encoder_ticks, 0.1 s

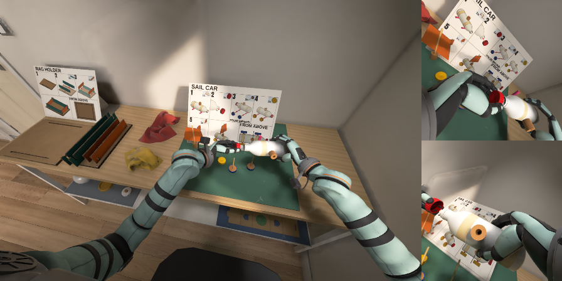R joints 18 39 -24 111 35 -25 43, 525 -130 187, 45 60 -67, 78 11 62, 47, tips 14 11 105, 20 71 105, 5 70 105. L joints 17 12 -22 116 39 -62 119, 489 6 207, 27 -95 -14, -84 -31 44, 23, tips 13 -22 104, 20 -58 105, 5 -58 105. Torso joints 266. Base. Head 11 42. Camera 126 16 642, 65 15 -74, 20 -98 -2
2257,2493,1771,3310,2452,1767,2540,47,14,11,105,20,71,105,5,70,105,2243,2180,1796,3366,2486,1346,3404,23,13,-22,104,20,-58,105,5,-58,105,266,0,0,2048,2177,2530

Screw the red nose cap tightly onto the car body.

2257,2493,1771,3310,2452,1767,2540,33,17,48,93,18,50,102,5,51,100,2247,2181,1792,3360,2482,1351,3407,8,17,-56,88,17,-39,98,5,-40,97,266,0,0,2048,2177,2530
